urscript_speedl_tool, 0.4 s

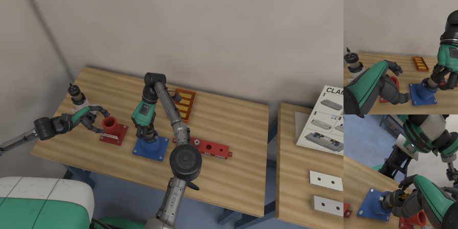R -91 851 457, -3 100 2, -44 1 -90, 59, tips 14 10 124, 24 83 125, 7 84 125, -10 41 66, -21 39 59. L -268 823 468, 71 70 -4, -5 0 -100, 62, tips 15 -9 124, 24 -85 125, 6 -85 125, -10 -40 66, -21 -40 60. Base. Camera 1046, 1 85 53, 100 -1 0

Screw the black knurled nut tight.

speedl(in_tool([0.001, -0.001, -0.002, 0.01, 0.02, 0.04]), a=5) # right
rq_move(120) # right
set_thumb([0.002, 0.012, 0.000]) # right
set_index([0.000, -0.015, 0.000]) # right
set_middle([0.000, -0.015, 0.000]) # right
set_ring([0.000, 0.000, 0.000]) # right
set_little([0.000, 0.000, 0.000]) # right
speedl(in_tool([0.000, 0.000, 0.000, 0.00, 0.00, 0.00]), a=5) # left
rq_move(91) # left
set_thumb([0.000, 0.000, 0.000]) # left
set_index([0.000, 0.000, 0.000]) # left
set_middle([0.000, 0.000, 0.000]) # left
set_ring([0.000, 0.000, 0.000]) # left
set_little([0.000, 0.000, 0.000]) # left
set_base([0.000, 0.000, 0.000])
